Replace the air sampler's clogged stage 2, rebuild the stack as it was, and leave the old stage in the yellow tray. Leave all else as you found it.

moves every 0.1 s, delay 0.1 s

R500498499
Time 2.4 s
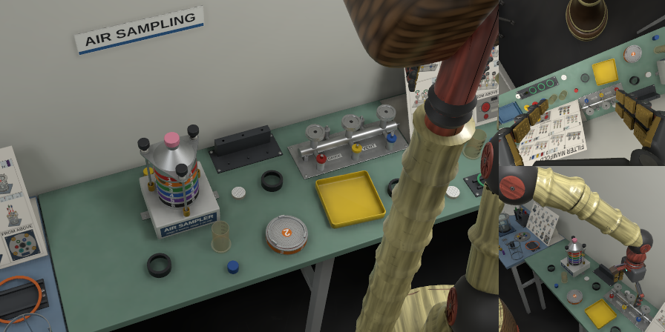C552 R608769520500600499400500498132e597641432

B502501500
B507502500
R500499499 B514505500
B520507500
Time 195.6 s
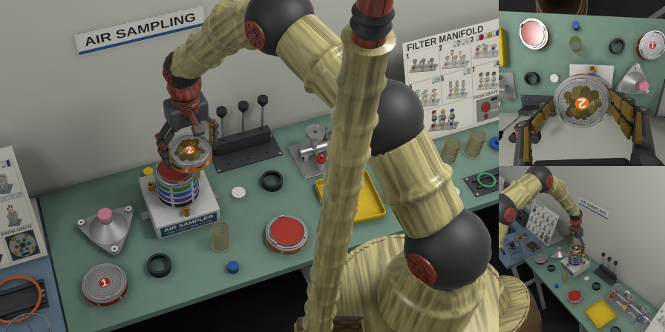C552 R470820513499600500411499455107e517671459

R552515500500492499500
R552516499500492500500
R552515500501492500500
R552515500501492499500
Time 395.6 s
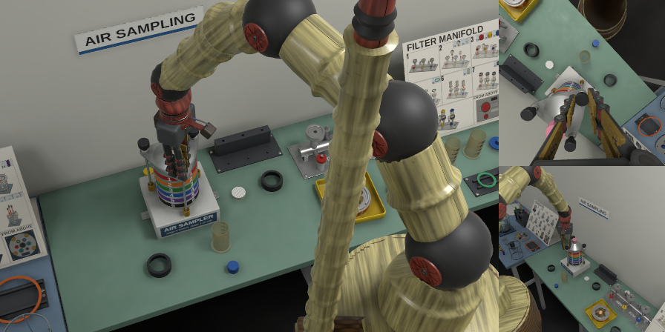C552 R461811496500600500450500413026e513663446

R501499498500558501500
R501499498500557501500
R501499498500557501500
R500499498500557501500
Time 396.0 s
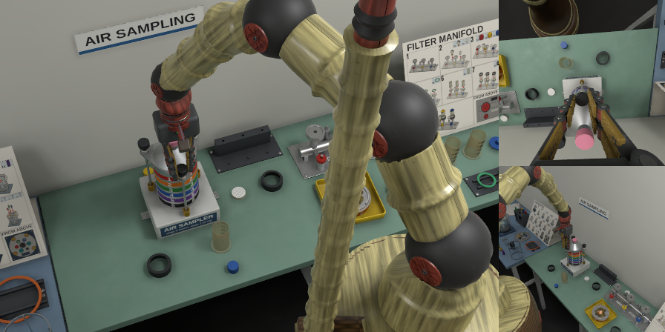C552 R461811496500600500403500478026e513663446

R500499498500557501500
R500499498500557501500
R500499499500557501500
R500499499500557501500
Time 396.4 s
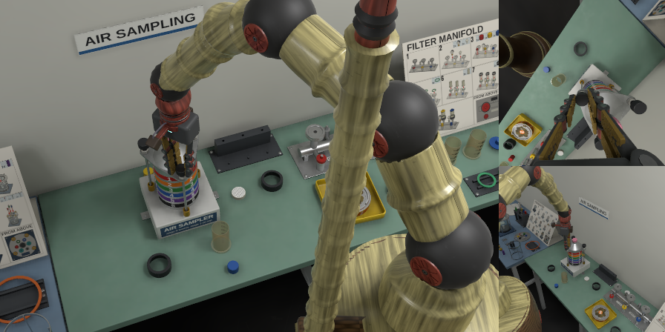C552 R461811496501600500417501556026e513664446

R500499499500558501500
R500499499500558501500
R501499499500555501500
R501499499500536501500
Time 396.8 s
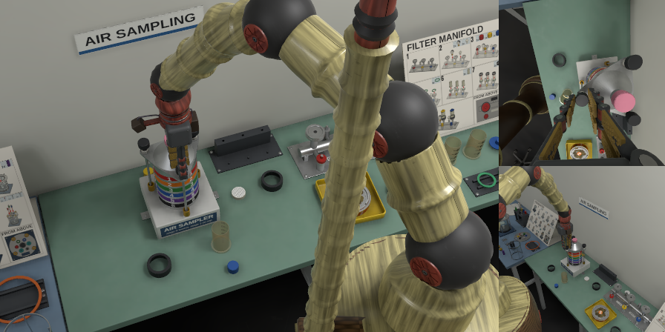C552 R461811496500600500483500599027e513664446

hold
R500498499500504500500
hold
hold
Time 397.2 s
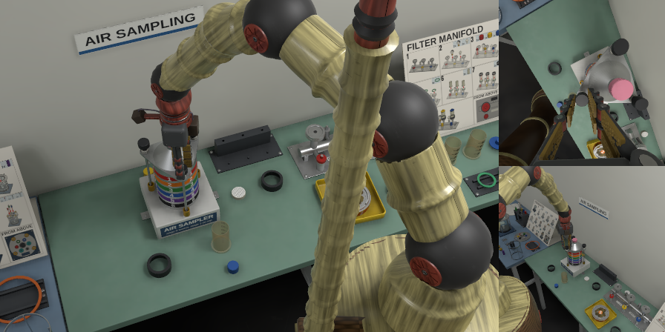C552 R461812496501600500505500600026e513664446

R501498499500500501516
hold
hold
hold
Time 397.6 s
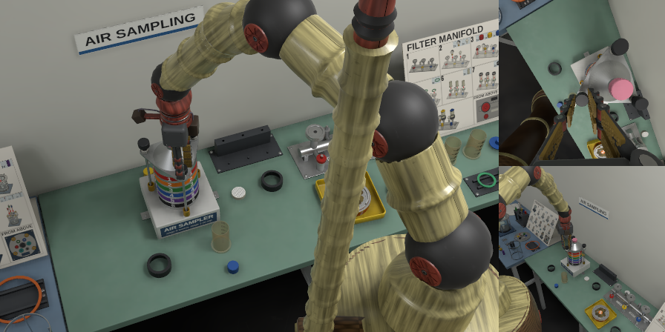C552 R461812496500600500505500600027e513664446

R501498499
hold
hold
hold
R501489499
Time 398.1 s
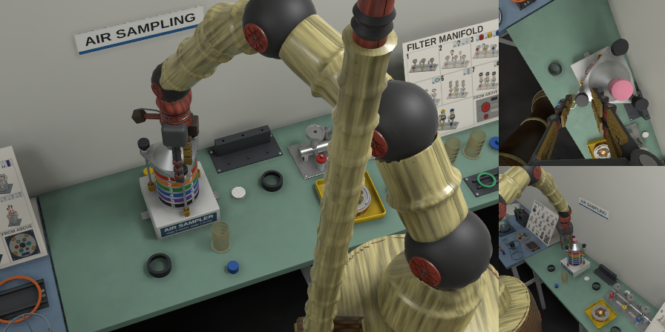C552 R461812496500600500505500600042e513664446

R501478499
R501464498
R502456496
R503454494
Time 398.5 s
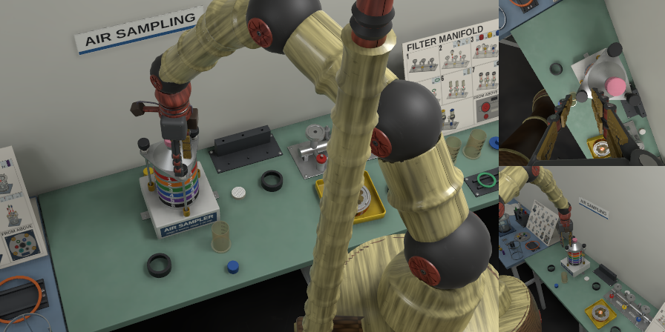C552 R461804496500600500505500600042e515659444

R504460491
R504471490500499499500
R503479491500498499540
R504484491500494499540
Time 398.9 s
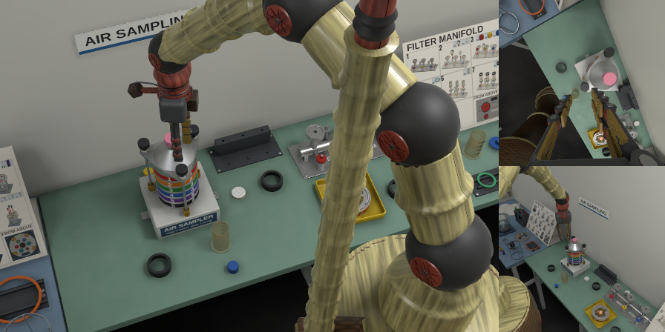C552 R462788493500600501505499600042e521648438

R504483491500490500540
R507482486500486500540
R508480482500483500540
R509481479500482500535
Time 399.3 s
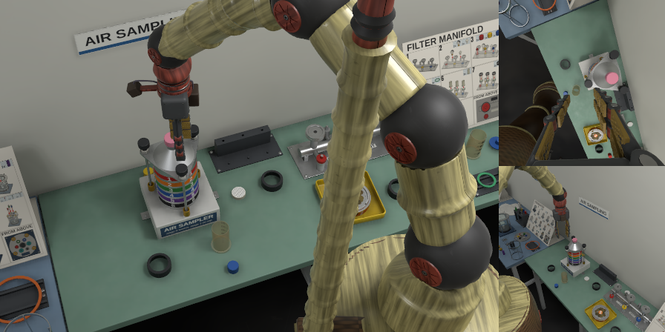C552 R463782489500600501492499600056e524643434

R508482478499482500500
R509484477499482500500
R509484477500483499500
R509486479500485499500
